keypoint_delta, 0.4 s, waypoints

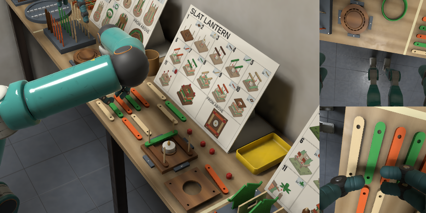R -143 904 1123, 1 100 -1, 67 0 74, 19, tips 0 -18 129, 12 17 131, -12 17 131. L -284 690 1327, 0 100 0, 63 0 -77, 126, tips 0 75 145, 12 -74 147, -12 -74 147. Base. Camera 953, 0 64 77, 100 0 0

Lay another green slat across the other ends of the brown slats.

R477512534496500511501500491t500500500i500500500m500500500 L500500500
